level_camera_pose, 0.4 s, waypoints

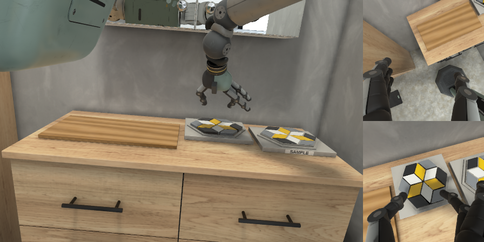R 136 187 849, 17 81 56, 97 -3 -26, 69, tips 0 -44 145, 23 102 129, 0 42 147, -23 103 129. L -485 -19 624, 13 90 41, 86 11 -50, 126, tips 0 76 145, 23 -74 147, 0 -74 147, -23 -74 147. Base. Camera 315, 2 29 96, 100 -7 0
R534547462517581556597497474069t500500500i500500500m500500500r500500500 L379495406513590541586511450126t500500500i500500500m500500500r500500500 B500500500

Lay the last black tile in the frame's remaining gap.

R535546458511585552598500479069r500501500 B499499500
